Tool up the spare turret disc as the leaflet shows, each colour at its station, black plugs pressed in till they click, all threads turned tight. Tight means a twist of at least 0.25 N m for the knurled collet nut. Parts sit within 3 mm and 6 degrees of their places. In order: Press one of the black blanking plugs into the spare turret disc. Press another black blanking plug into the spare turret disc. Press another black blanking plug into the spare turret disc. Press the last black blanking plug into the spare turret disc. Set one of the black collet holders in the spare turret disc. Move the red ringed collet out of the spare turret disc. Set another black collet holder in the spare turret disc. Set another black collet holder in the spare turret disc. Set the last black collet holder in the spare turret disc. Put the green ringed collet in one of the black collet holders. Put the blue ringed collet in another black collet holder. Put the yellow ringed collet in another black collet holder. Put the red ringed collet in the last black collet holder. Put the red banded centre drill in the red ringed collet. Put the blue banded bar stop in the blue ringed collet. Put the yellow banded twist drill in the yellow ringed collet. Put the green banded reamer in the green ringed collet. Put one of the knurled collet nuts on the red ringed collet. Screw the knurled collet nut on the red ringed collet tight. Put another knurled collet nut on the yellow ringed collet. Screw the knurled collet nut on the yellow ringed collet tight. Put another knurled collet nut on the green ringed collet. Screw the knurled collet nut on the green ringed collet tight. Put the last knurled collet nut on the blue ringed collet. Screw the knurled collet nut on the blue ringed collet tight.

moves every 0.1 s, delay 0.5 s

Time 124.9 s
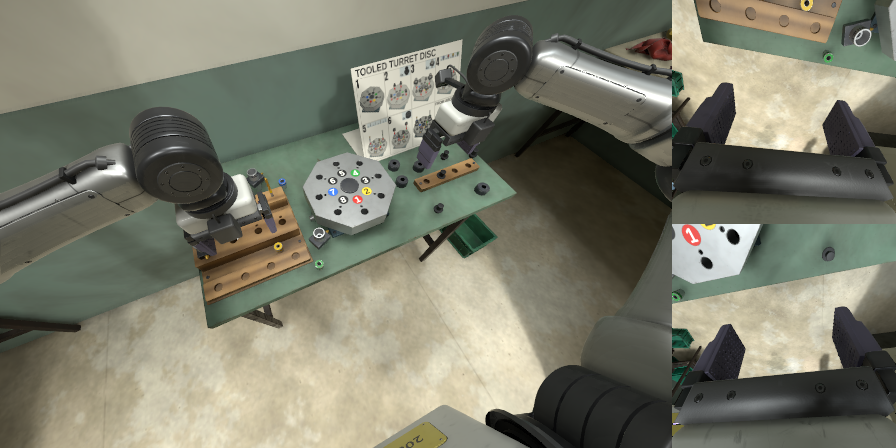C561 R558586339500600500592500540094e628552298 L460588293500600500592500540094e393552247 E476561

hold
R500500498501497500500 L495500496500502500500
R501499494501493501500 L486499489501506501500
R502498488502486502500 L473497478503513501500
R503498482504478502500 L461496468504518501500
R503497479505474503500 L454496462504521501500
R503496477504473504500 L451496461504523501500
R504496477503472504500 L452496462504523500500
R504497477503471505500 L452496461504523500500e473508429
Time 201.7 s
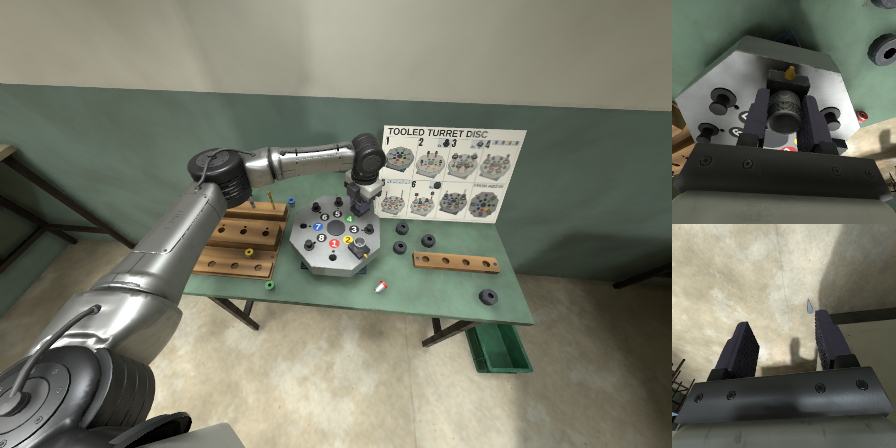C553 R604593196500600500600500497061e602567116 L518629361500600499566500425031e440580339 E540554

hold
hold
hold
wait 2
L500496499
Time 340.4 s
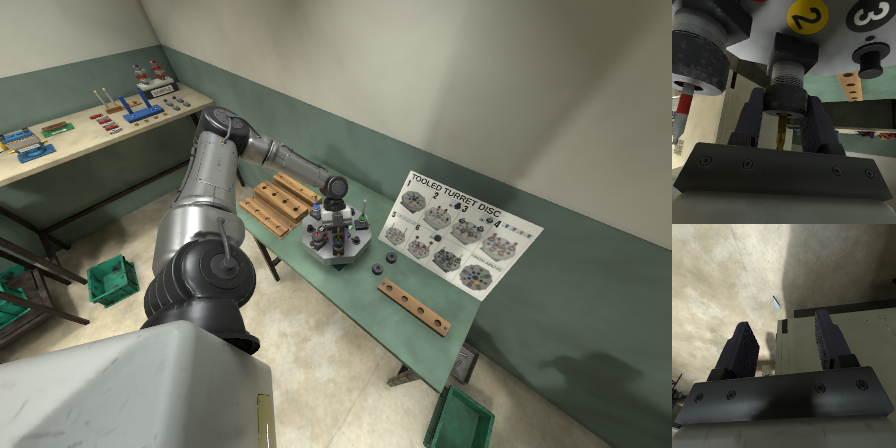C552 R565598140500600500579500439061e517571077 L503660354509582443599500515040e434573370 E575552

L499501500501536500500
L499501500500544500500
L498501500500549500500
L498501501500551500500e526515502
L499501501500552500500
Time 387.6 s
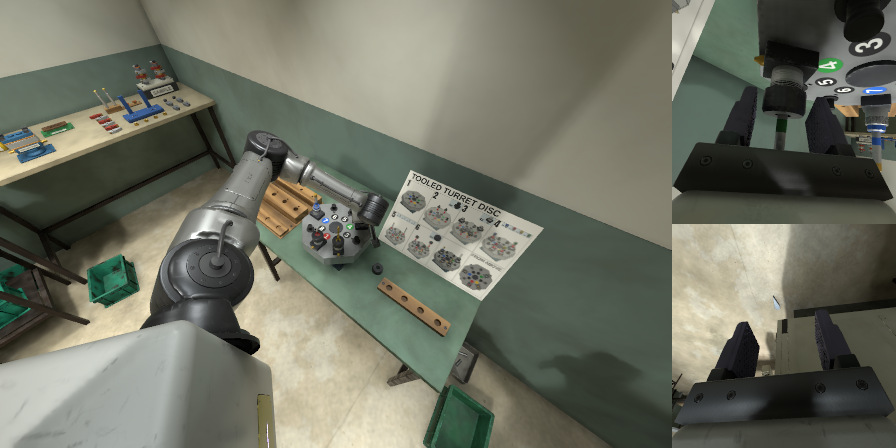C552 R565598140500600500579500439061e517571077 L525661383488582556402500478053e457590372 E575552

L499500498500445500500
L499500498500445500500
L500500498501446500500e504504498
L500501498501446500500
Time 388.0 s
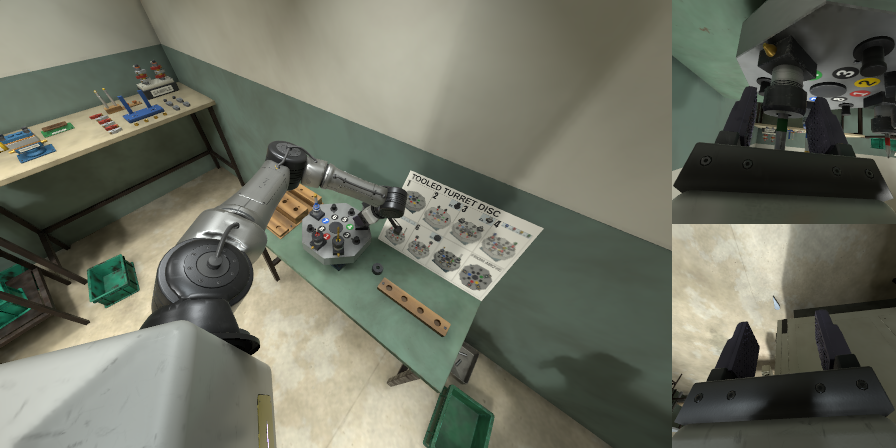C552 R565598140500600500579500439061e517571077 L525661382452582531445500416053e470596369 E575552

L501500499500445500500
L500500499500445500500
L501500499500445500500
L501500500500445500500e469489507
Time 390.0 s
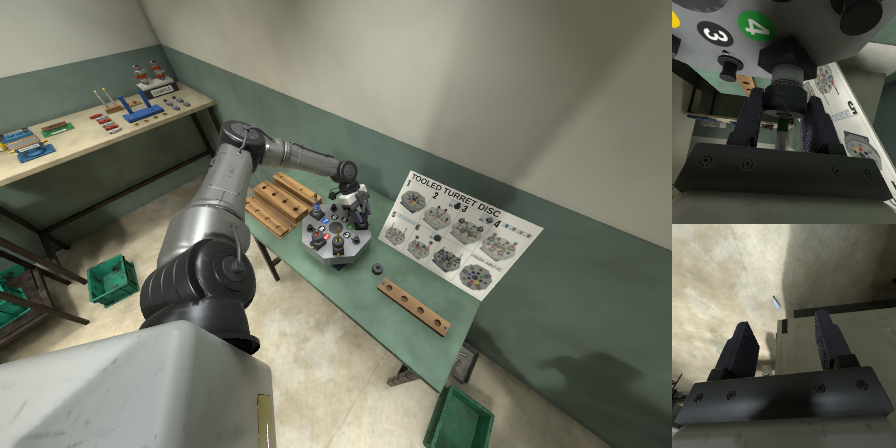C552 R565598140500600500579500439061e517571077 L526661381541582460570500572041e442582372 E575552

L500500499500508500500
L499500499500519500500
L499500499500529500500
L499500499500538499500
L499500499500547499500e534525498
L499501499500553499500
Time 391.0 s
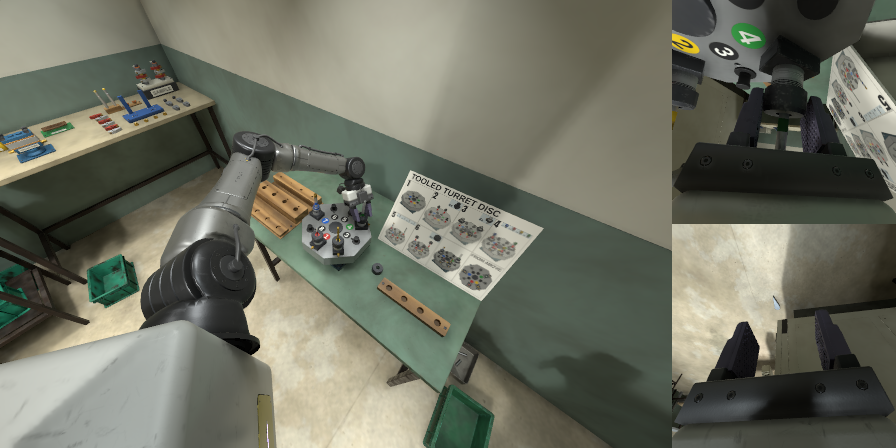C552 R565598140500600500579500439061e517571077 L525661381516582445596500529041e453593371 E575552

L499501501500556499500e518498498
L500501501499556499500
L500500502499556500500
L500500502499555500500
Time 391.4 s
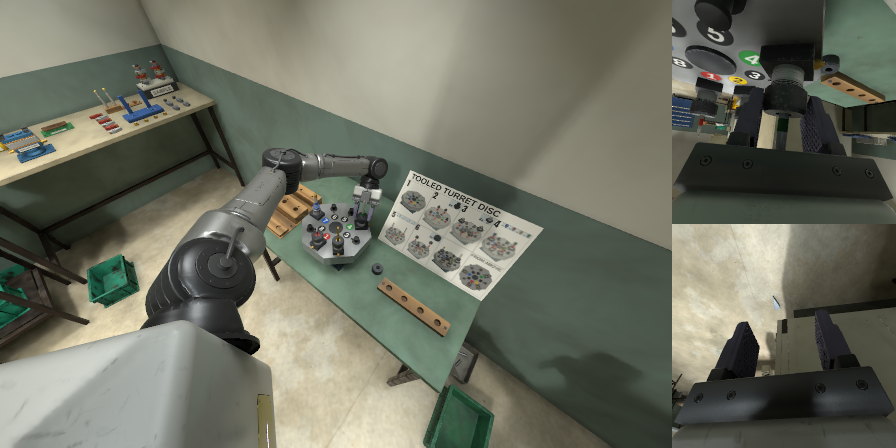C552 R565598140500600500579500439061e517571077 L525661381471582451586501450041e470600368 E575552

L501500502499555500500
L501500501499555500500
L501501501499555500500
L502501501499555500500
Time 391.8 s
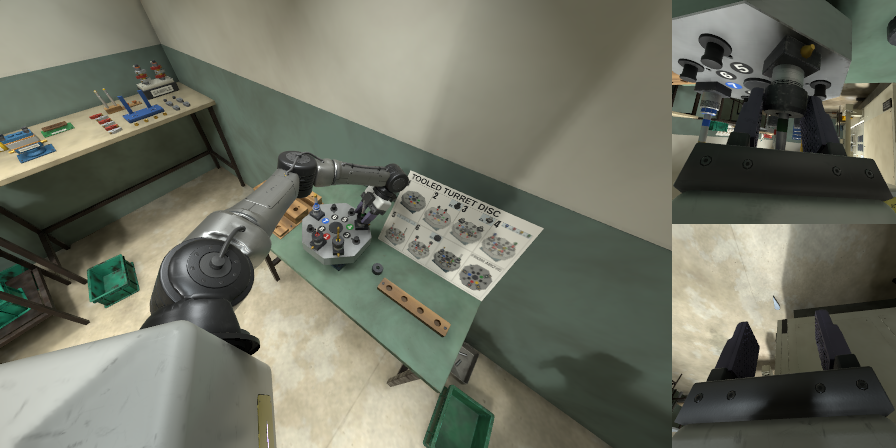C552 R565598140500600500579500439061e517571077 L524661382444582489521501402041e474599368 E575552

L502501500499553501500
L502500500499549501500
L502500499499540501500
L501500499499529501512
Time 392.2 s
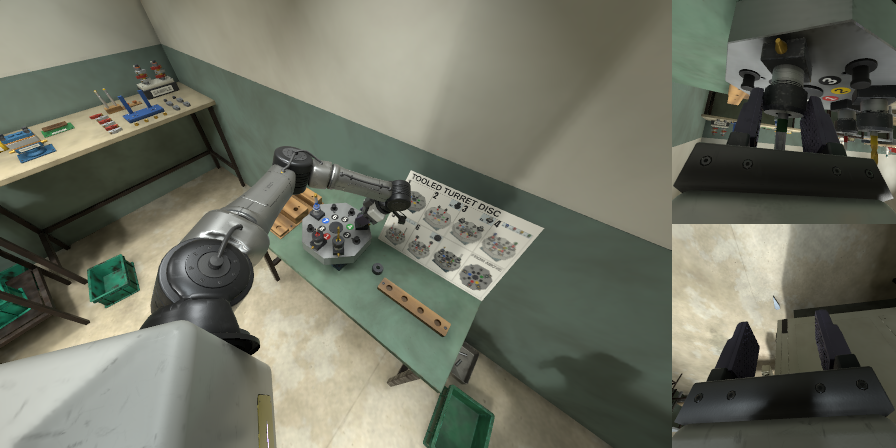C552 R565598140500600500579500439061e517571077 L524661383454582534441501419041e468595370 E575552

L501500499499517501500
hold
L500500499500493501500
L499500499500481500500
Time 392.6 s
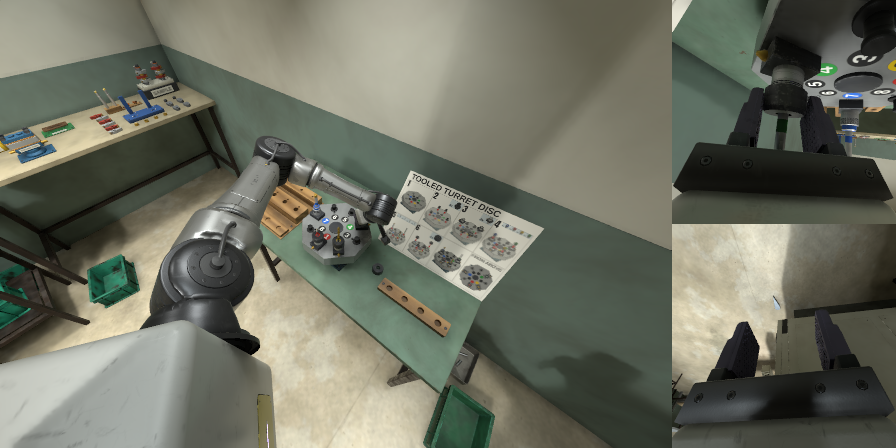C552 R565598140500600500579500439061e517571077 L525661383490582557402501483041e456589372 E575552

L499500500500469500500e522508499
L499500500500459500500
L499500500500451500500
L499500499499447500500
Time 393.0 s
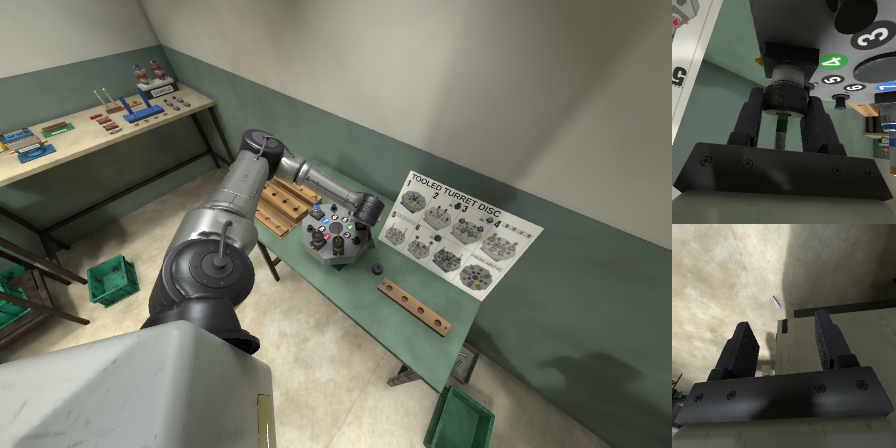C552 R565598140500600500579500439061e517571077 L525661383502582557400500503047e453588372 E575552

L499500498499446501500
L499500498500445501500
L499500498501445500500
L499500498500445500500e512504497
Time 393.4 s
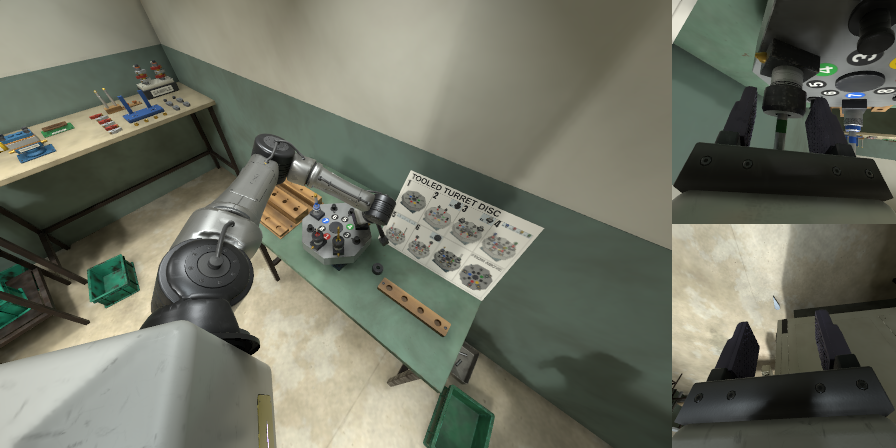C552 R565598140500600500579500439061e517571077 L525661383474582551411501454053e464593371 E575552

L499500499500445500500
L501500499500446500500
L500501498500446500500
L500501498501445500500
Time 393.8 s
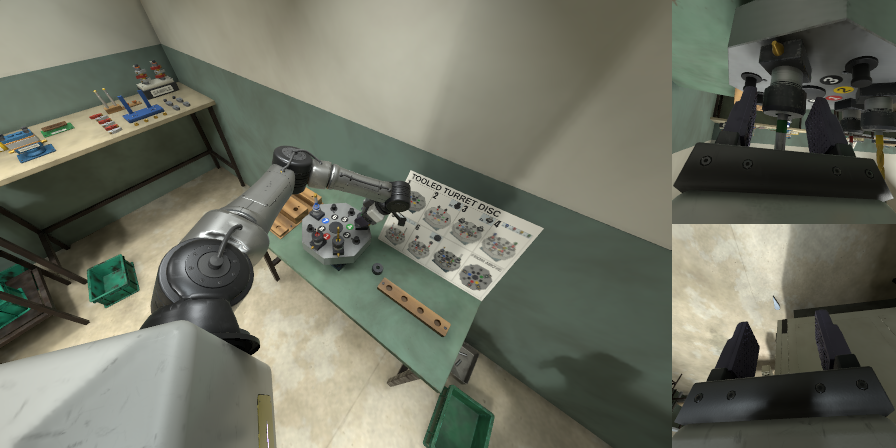C552 R565598140500600500579500439061e517571077 L525661382445582515474500403053e473599368 E575552

L501500499501445500500
L501499500500445500500
L502500500500446500500
L502500500500446500500
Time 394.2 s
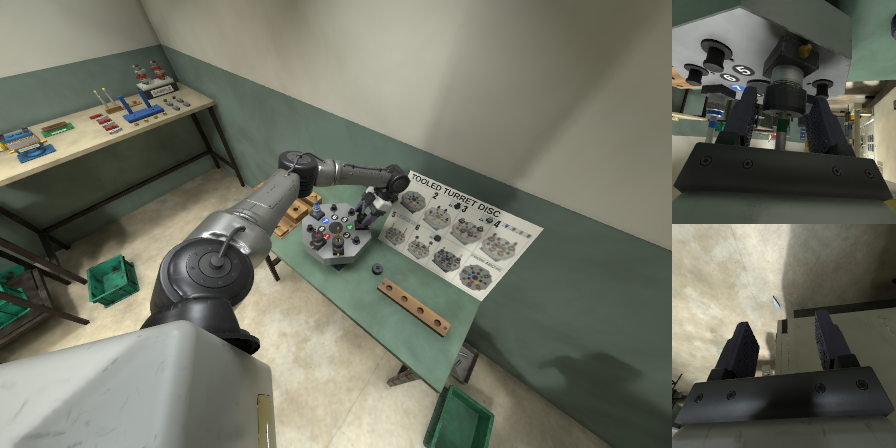C552 R565598140500600500579500439061e517571077 L525661381452582469553499415053e473600368 E575552

L502500500500448499500
L501499500500452499500
L500499500500461500500
L500500500500472500460
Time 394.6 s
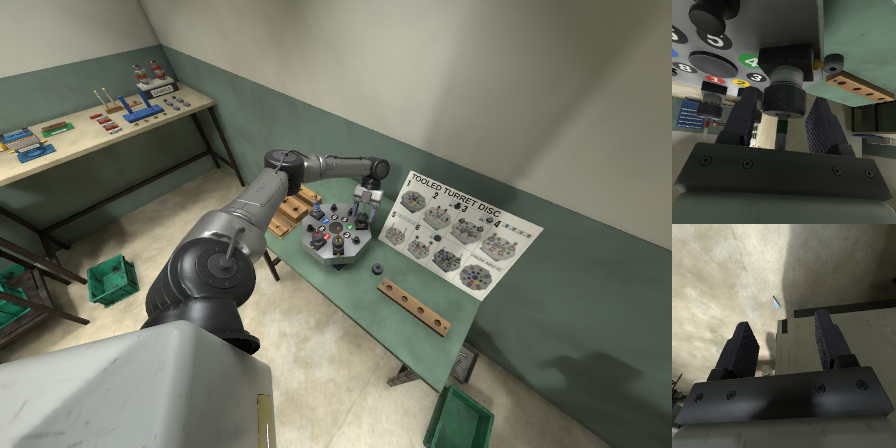C552 R565598140500600500579500439061e517571077 L525661381490582444598500483053e459597370 E575552

L501500499500484499460
L500500499500493499460
L499501500501506500460
L499501499500518500460
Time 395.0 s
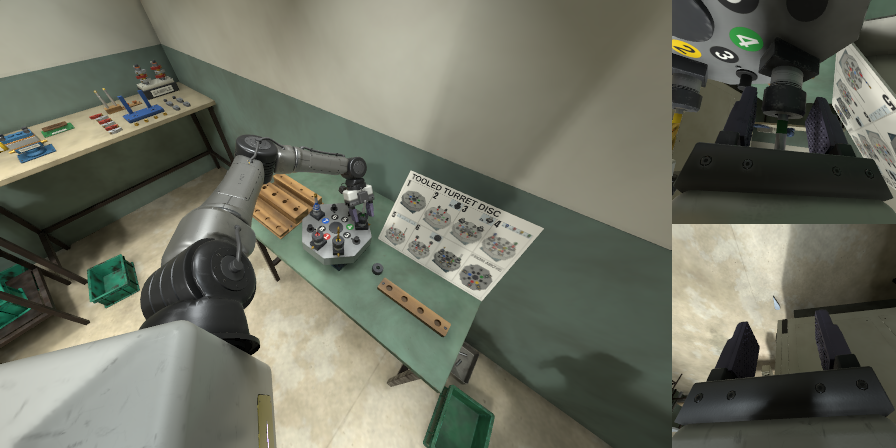C552 R565598140500600500579500439061e517571077 L526661381531582452584500554053e445586371 E575552

L499501499500529500500
L499501499500539500500e527523499
L498501499501548500500
L498501499501553500500
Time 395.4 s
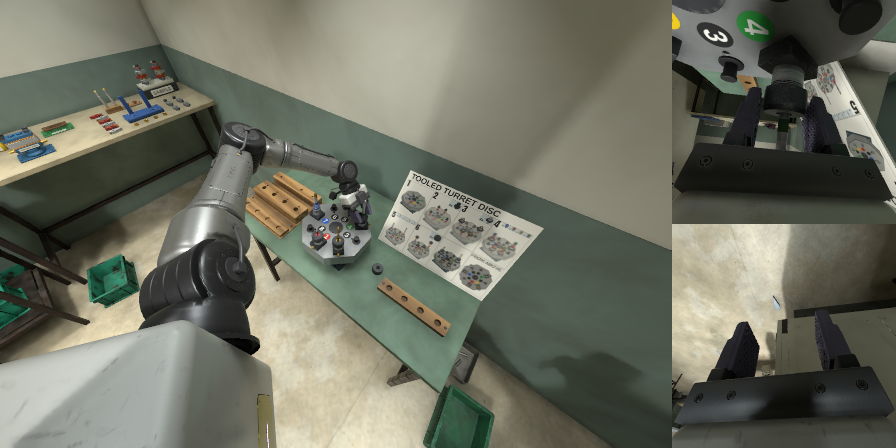C552 R565598140500600500579500439061e517571077 L526661381541582459571500570041e443583372 E575552

L498501500500555500500
L498501500500556500500
L498501501500557499500
L499501501500557499500
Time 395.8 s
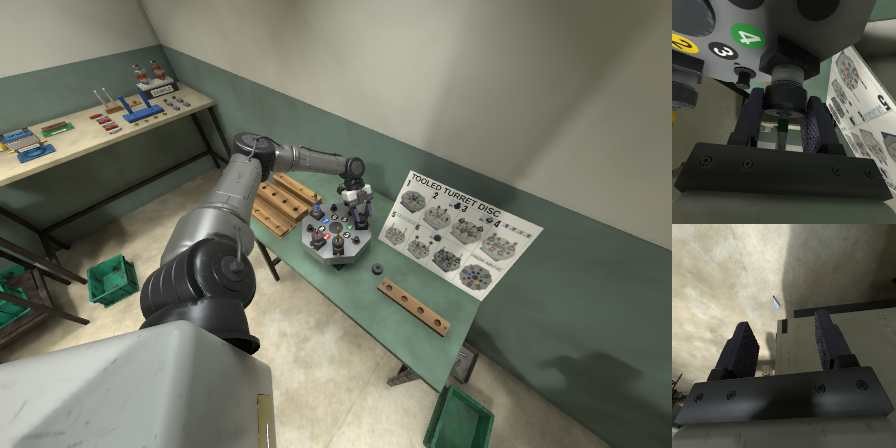C552 R565598140500600500579500439061e517571077 L526661381517582445596500529041e453593371 E575552

L499501501500556500500e518499498
L499501501499556500500
L500501502499556500500
L500501502500556500500
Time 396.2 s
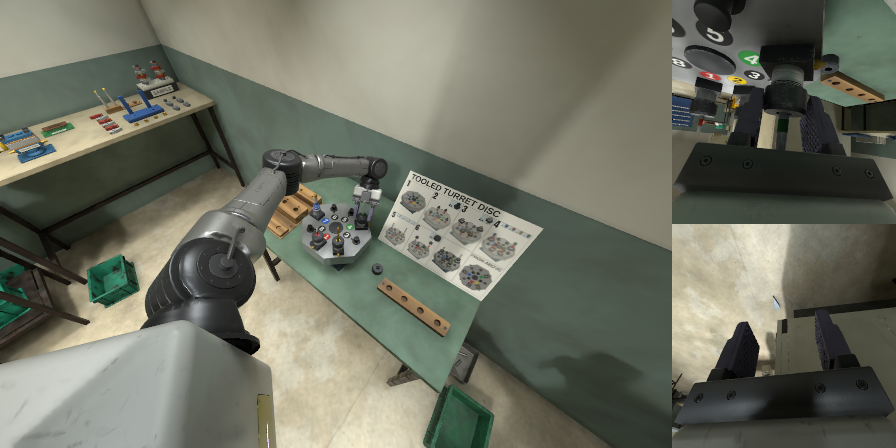C552 R565598140500600500579500439061e517571077 L525661381471582451586500450041e470600368 E575552

L501501502500554500500
L501501501499550500500
L501501501499540500500
L501501500499530500500
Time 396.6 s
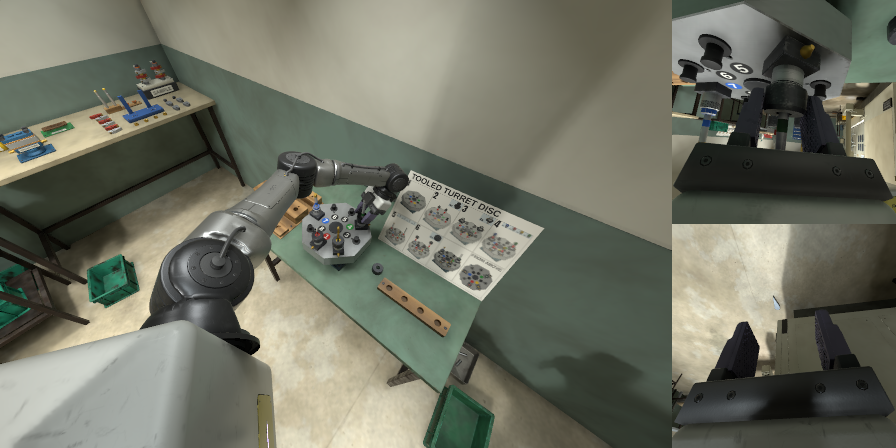C551 R564597142500600500580500439061e516570078 L522660383444582488521500402040e472598369 E575552

L501501500499521500500
L501501500500516500500
L501501500500515500500
L500501500500514500500
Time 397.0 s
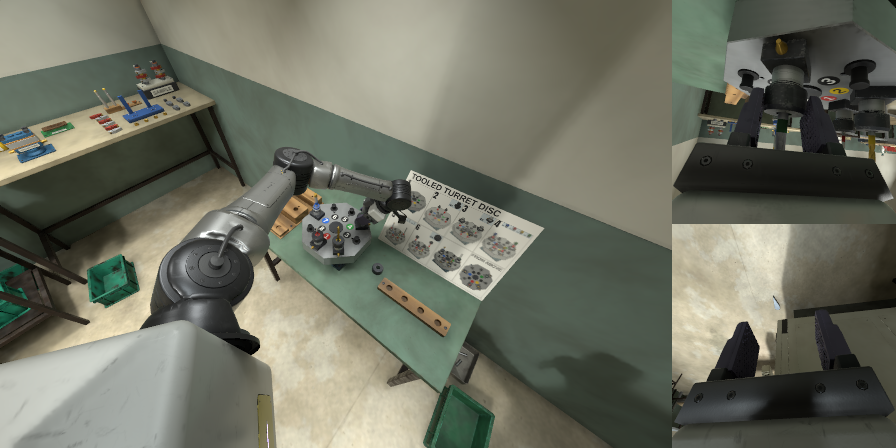C551 R564597142500600500580500439061e516570078 L522660384451582531447500415040e467595371 E575552

L500501500500514500500
L500501500500514500500e493492502
L501501500500515500500
L501501500500514500500
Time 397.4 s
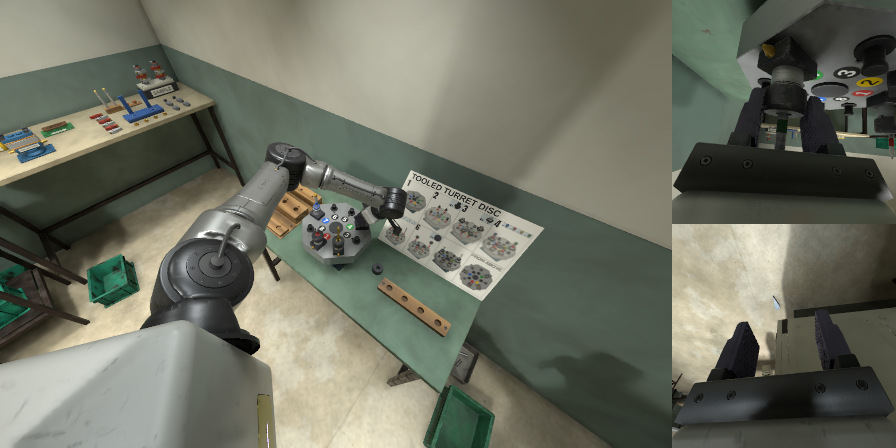C551 R564597142500600500580500439061e516570078 L523660384462582544424500435040e463594371 E575552

L500501500499510500500
L500501500499506500500
L500501500500504500500
hold
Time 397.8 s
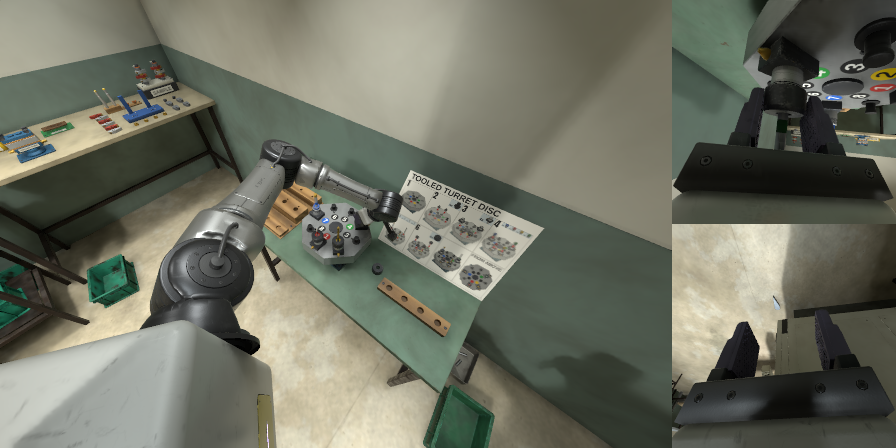C551 R564597142500600500580500439061e516570078 L523660384472582550413500451040e461591372 E575552

hold
L500501500500502500513
hold
hold
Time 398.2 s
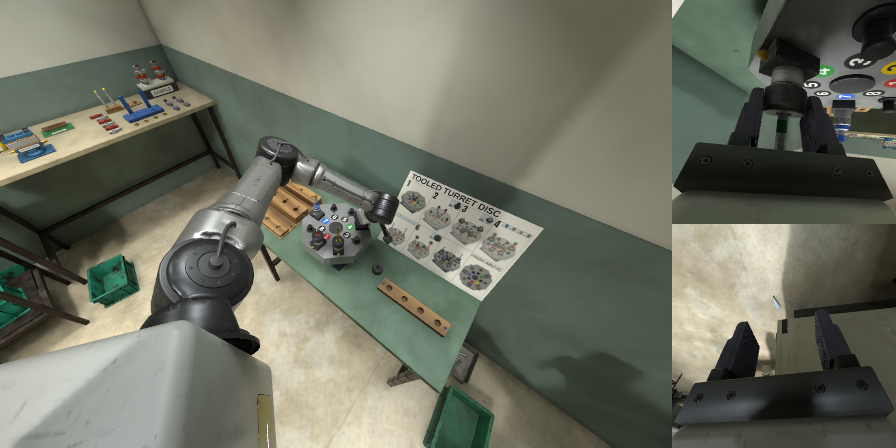C552 R565598140500600500579500439061e517571077 L525661383477582553408500461040e461592371 E575552

hold
L500500500
hold
L501498500
L501493499
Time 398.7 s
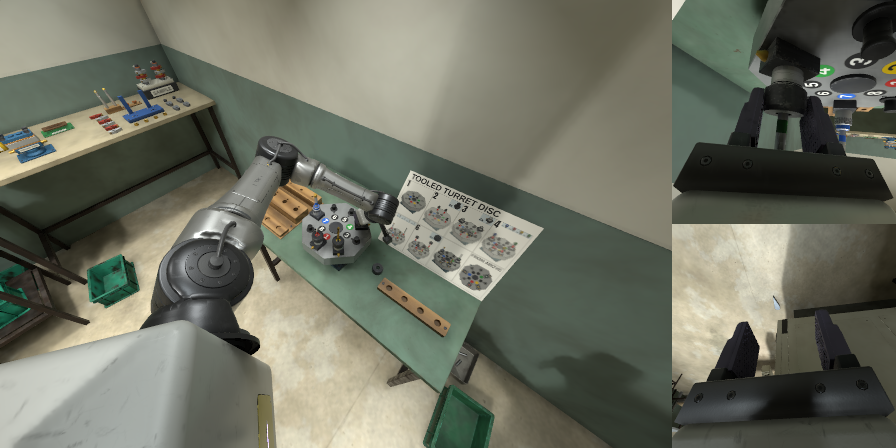C552 R565598140500600500579500439061e517571077 L525661383478582553408500462046e461592371 E575552

L502487496
L506490487501504500500
L511498475502510501504
L516512461502517501500
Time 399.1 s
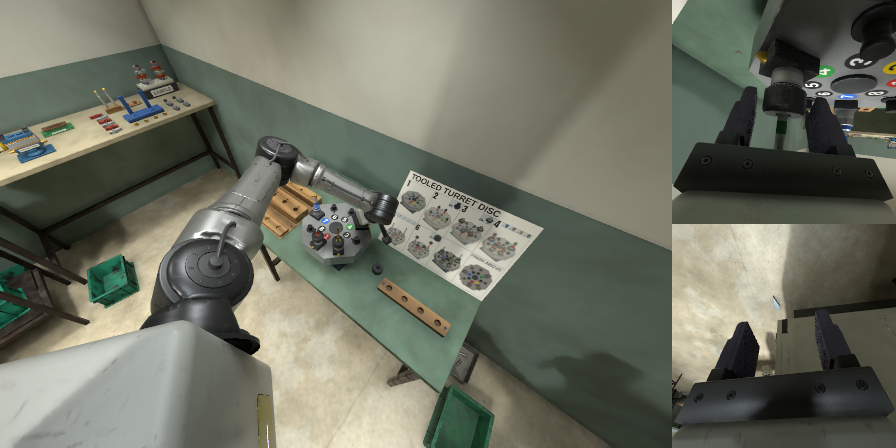C552 R565598140500600500579500439061e517571077 L525661383478582553407500463053e461592371 E575552

L520524453502521501500
L521532451503522500500
L520535454503522500500
L516539462503520500500
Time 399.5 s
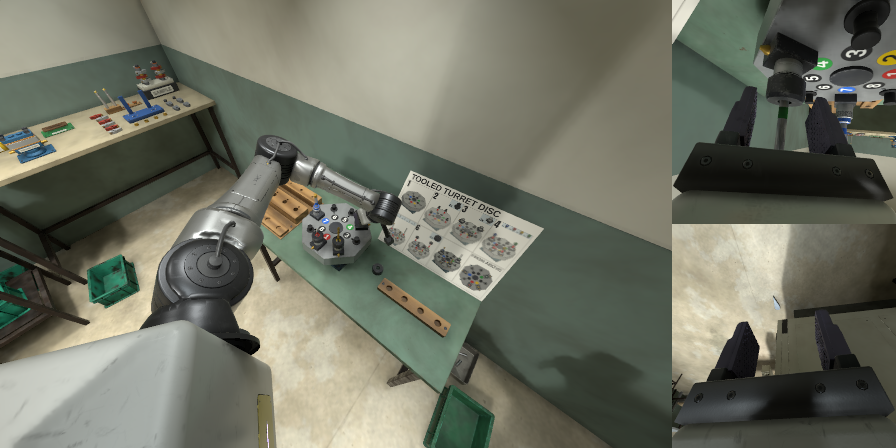C552 R565598140500600500579500439061e517571077 L528658377482581556405500469053e462592371 E575552

L512541472502516500500
L507533483501510500500e513516491
L504521493501505499500
L502509499
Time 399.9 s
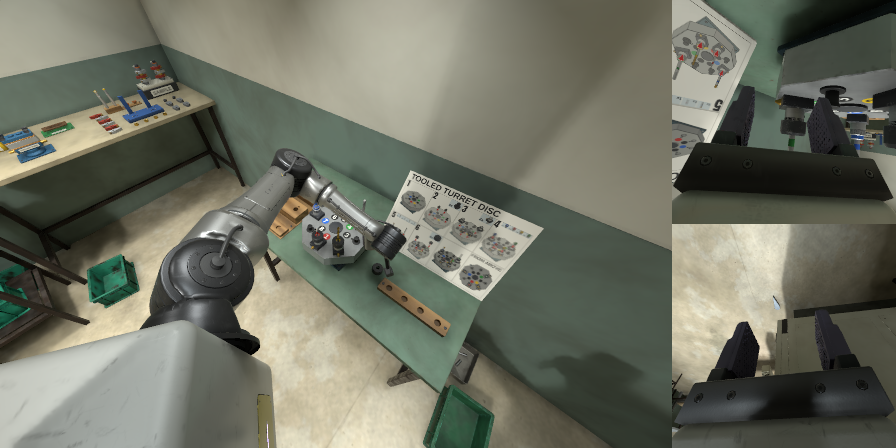C552 R565598140500600500579500439061e517571077 L536670357501578562400500501057e472602367 E575552

L500503500
hold
hold
L500505500
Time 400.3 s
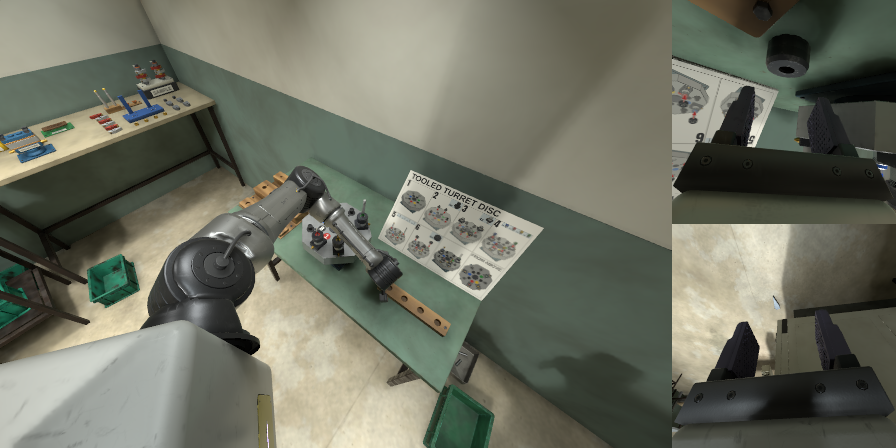C552 R565598140500600500579500439061e517571077 L540684348512576564402500518057e478610363 E575552

L500510500
L500515500
L500517500
L500513499
L500508499
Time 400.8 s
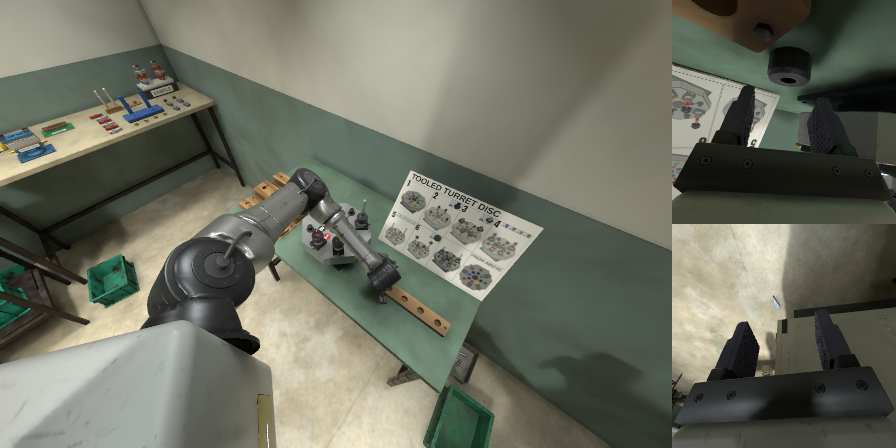C552 R565598140500600500579500439061e517571077 L540685348512576563402500518057e478611363 E575552

hold
L500501501
L500500500500500500460
L500500500500500500460
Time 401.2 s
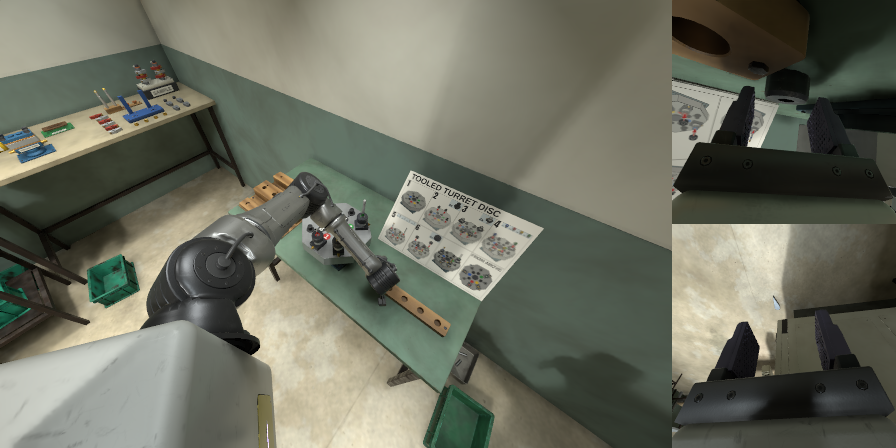C552 R565598140500600500579500439061e517571077 L540692348512576564402500518057e479614361 E575552

L500500500500500500460
hold
L500500500500500500460
L500500500500500500460
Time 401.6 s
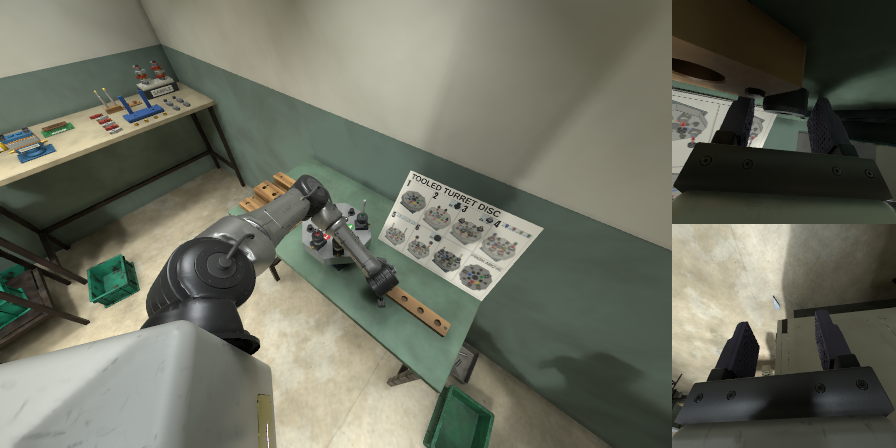C552 R565598140500600500579500439061e517571077 L540693348512576564402500518057e479615361 E575552

hold
hold
hold
hold
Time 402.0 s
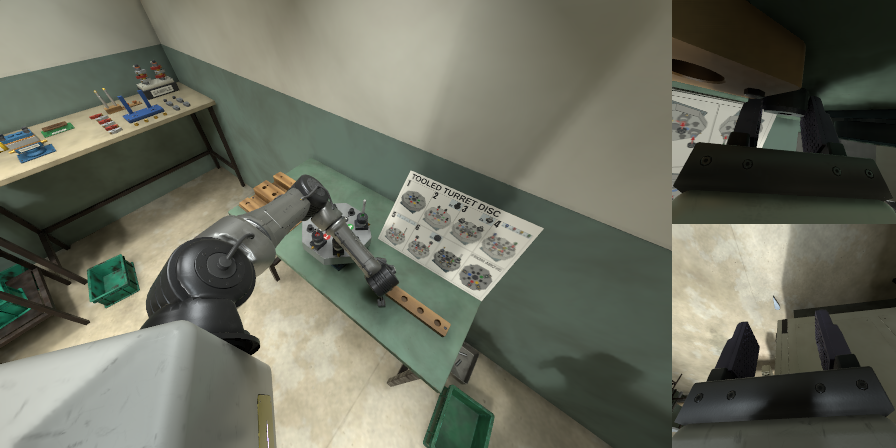C552 R565598140500600500579500439061e517571077 L540693348512576564402500518041e479615361 E575552

hold
L500492500500498500500
L499481500500494500500
L499464500500488500500
L498451500500482500500
L498445501500477500500
L497447501500474500500
L495456501500472501500e509488502
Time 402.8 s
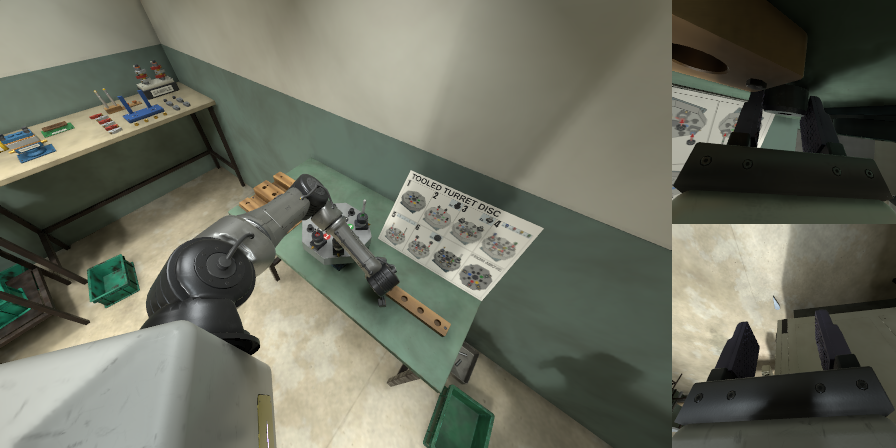C552 R565598140500600500579500439061e517571077 L540689348509576564401500514041e479613361 E575552

L493465501500470501500e511487502
L492472502500469500500e512478504
L491476504500468500500e512471505
L489478506500468501500e507470506
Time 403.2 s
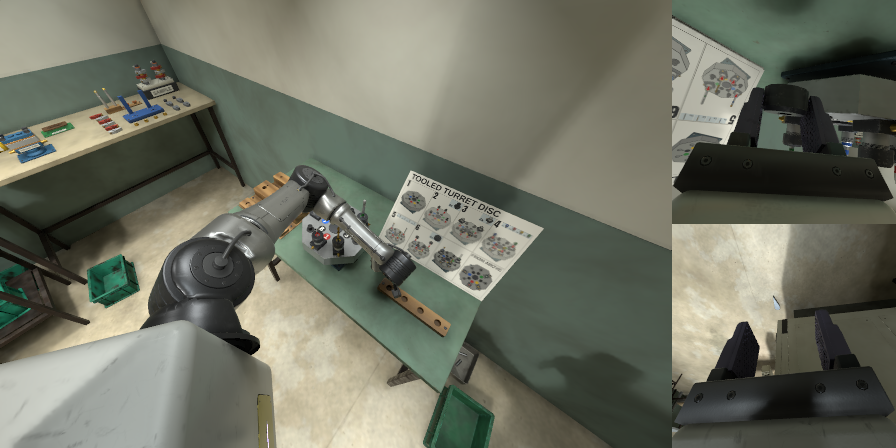C552 R565598140500600500579500439061e517571077 L539667348489577563402501482041e480607364 E575552

L487480507500468501500e501474506
L485483508500468500500e496476506
L484485509500468500500e491475507
L483487510500469500500e488476507
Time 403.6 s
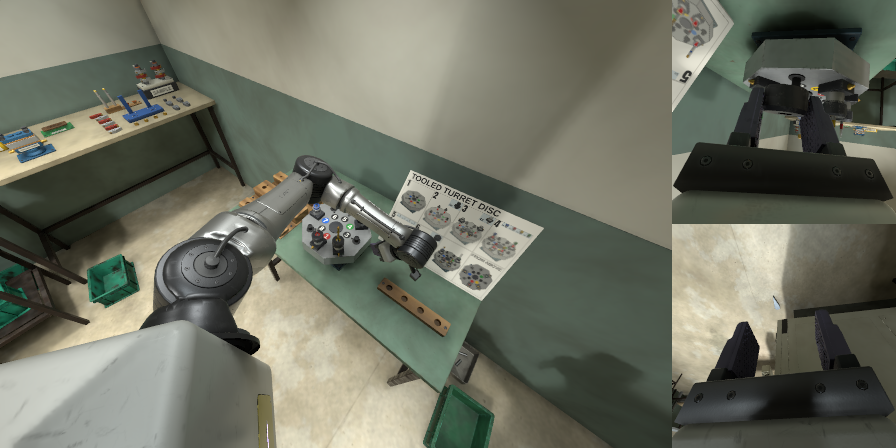C551 R564597142500600500580500439061e516570079 L533653350462577552420500440041e483597367 E575552

L482488511500469500500e483481507
L482490511500468500500e480489506
L483492511500468500500
L483493511500469500500
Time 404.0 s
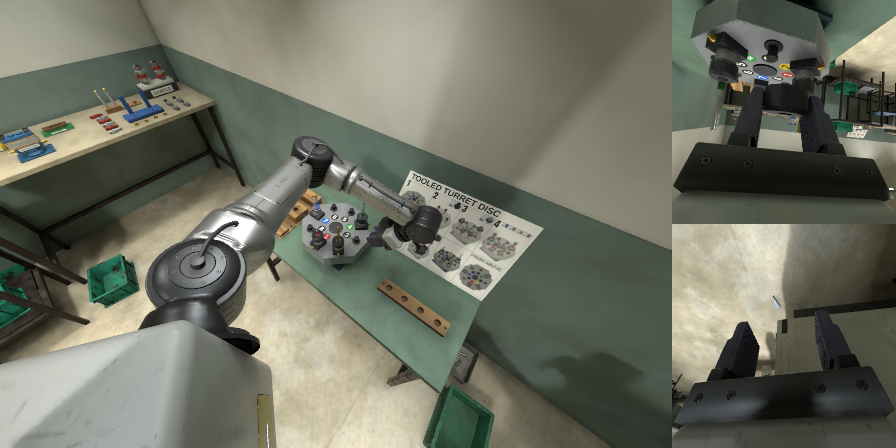C552 R565598140500600500579500439061e517571077 L529647352442577528456500410041e483587368 E575552

L483495512500469500500
L483496512500469500500
L483496512499469500500
L484496512500469500500
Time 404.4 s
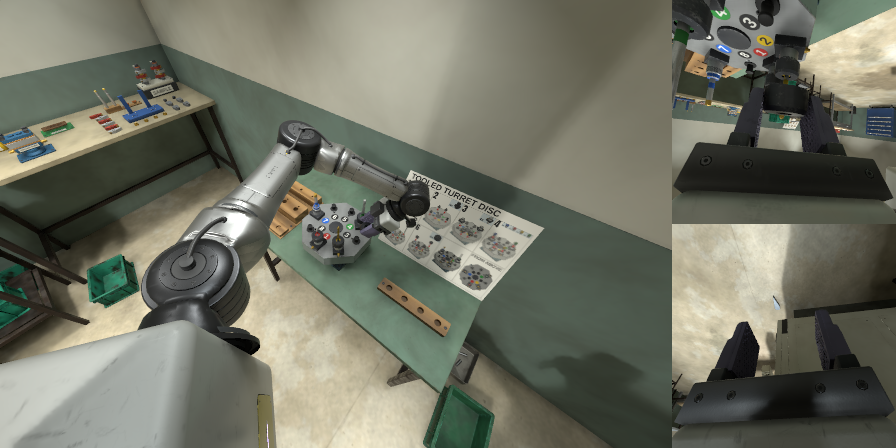C551 R564596142500600500580500439061e516570078 L519641358436577498503500400041e472580372 E575552

L485497513500469500500
L485498513500469500500
L485497514500469500500
L485497514500469500500
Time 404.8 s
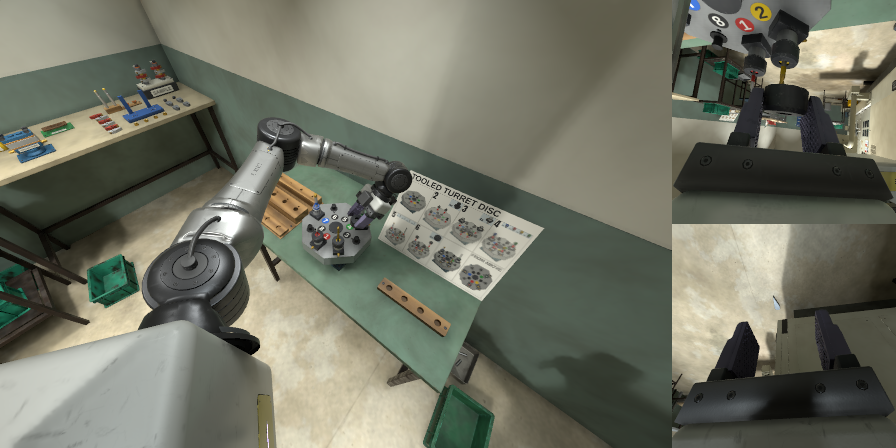C551 R564597142500600500580500439061e516570078 L512639364444577468549499413041e460579374 E575552

L485497514500469500500
L486497515500469500500
L486497515500469500500
L486497515500469500500
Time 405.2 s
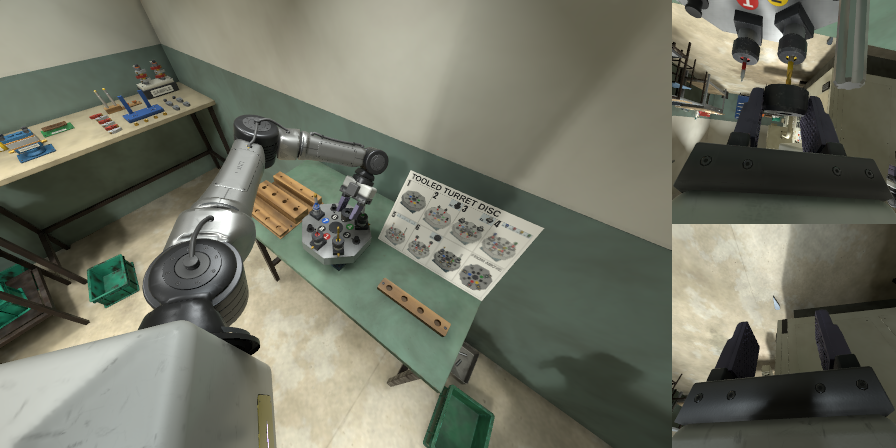C551 R564597142500600500580500439061e516570078 L505638369465577446583500445041e447577374 E575552

L486497516500469500500
L486498517500469500500
L485498517500469500500e467495488
L485497517500469500500e466498486
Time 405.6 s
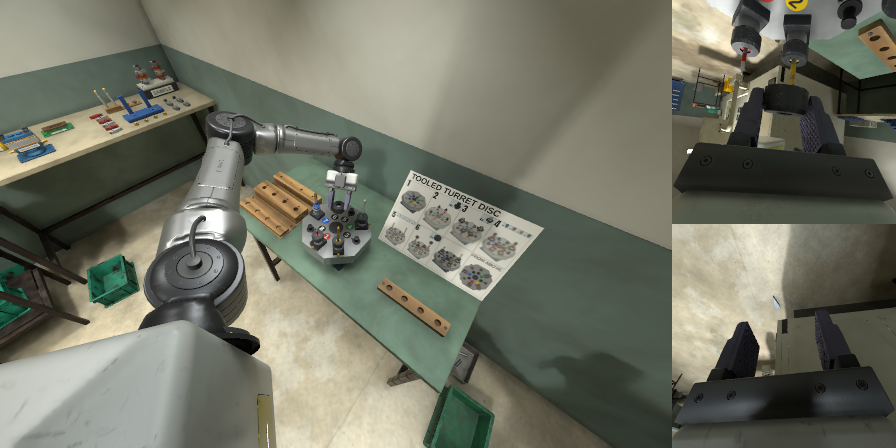C551 R564597142500600500580500439061e516570078 L499637376493577436599500489041e433574372 E575552

L485497517500469500500e468497485
L485498518500469500500e471495485
L485498519500469500500
L485501518500470500500
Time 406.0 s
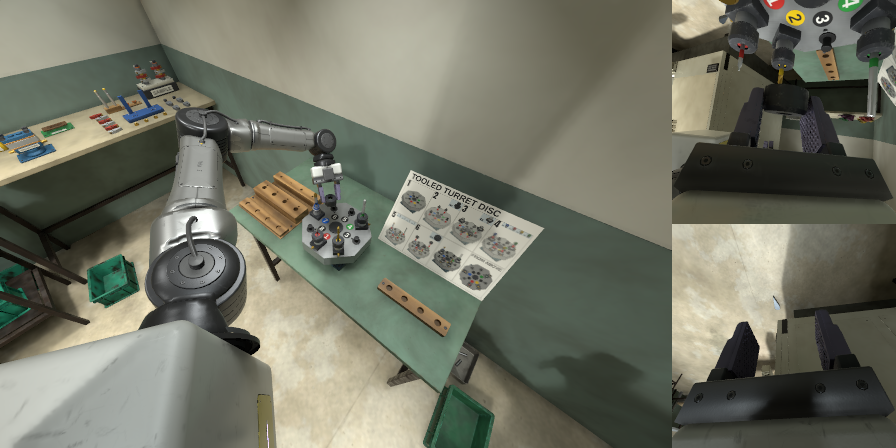C551 R564597142500600500580500439061e516570078 L493636383523577440593500536041e420571367 E575552

L486504517501472500500
L490506512501480500500
L494506507500488500500
L498504503500494500500
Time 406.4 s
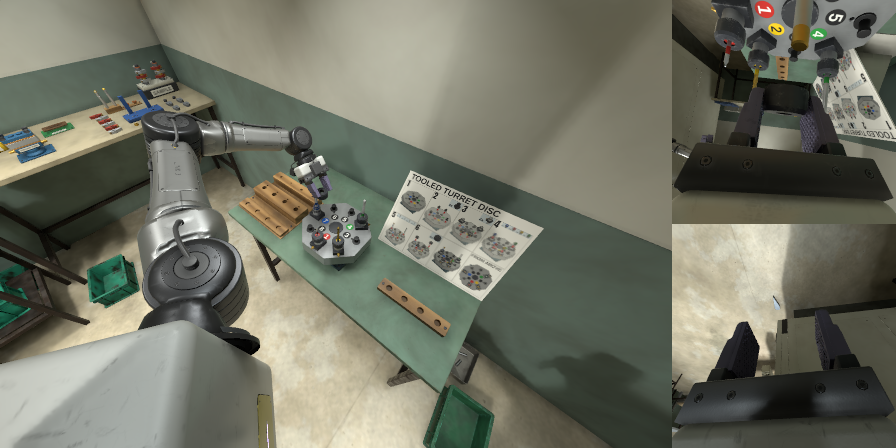C552 R565598140500600500579500439061e517571077 L488636389548577457567500574041e409571360 E575552

hold
hold
hold
L500503500
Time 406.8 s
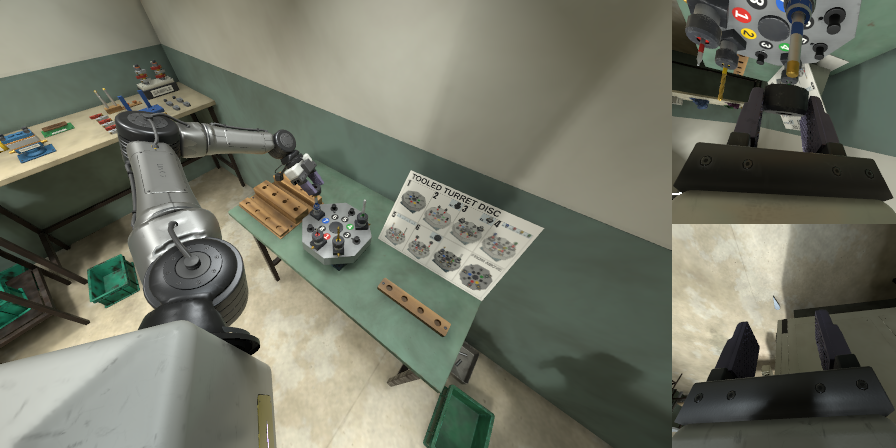C552 R565598140500600500579500439061e517571077 L484638395559577474540500592041e403569356 E575552

L500507500
L501512500
L500517500
L500523500
L500527500
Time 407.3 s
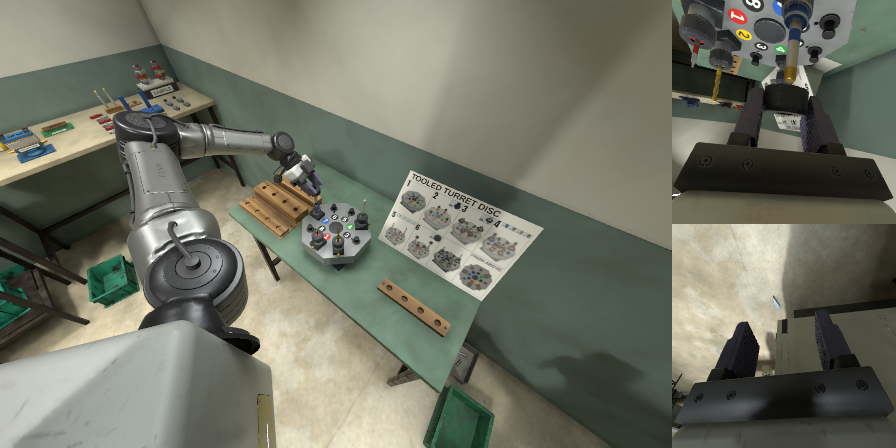C552 R565598140500600500579500439061e517571077 L484639395559577475539500592041e403569356 E575552

L500527500
L499525501
L500519501
L500513500
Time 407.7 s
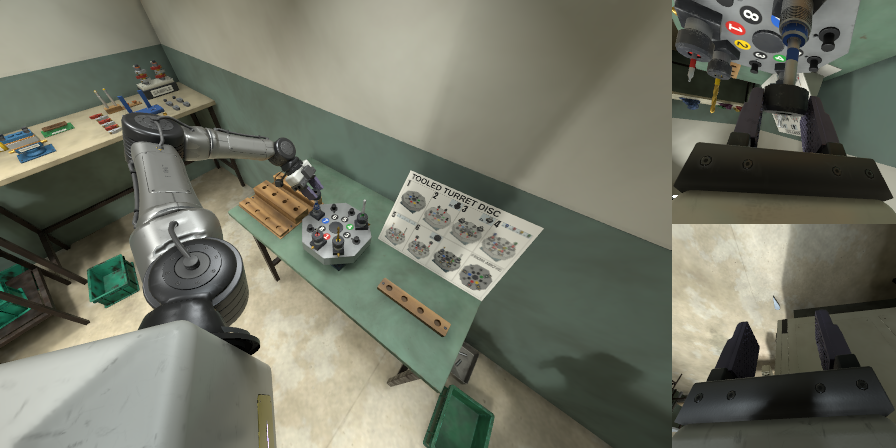C552 R565598140500600500579500439061e517571077 L484647395559577475539500592041e405571358 E575552

L500509500
L500506500
L500503500
hold
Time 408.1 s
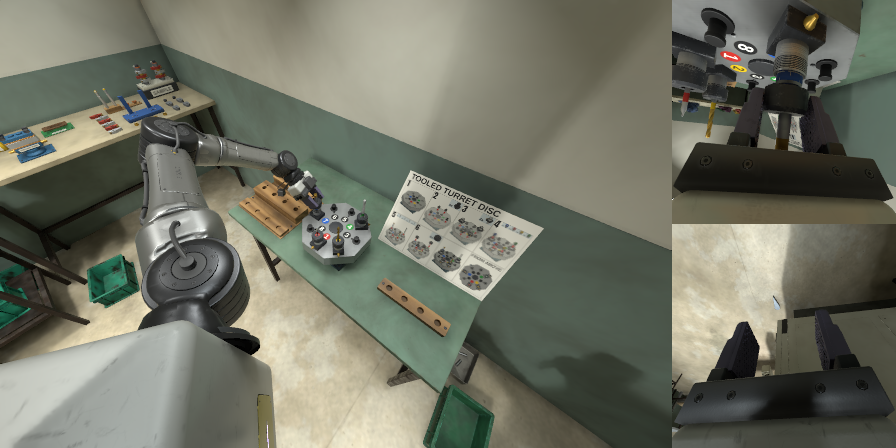C552 R565598140500600500579500439061e517571077 L484657395559577475539500592041e409574360 E575552

hold
L499501499500509500500
L499500499500519500500
L499500498500529500500
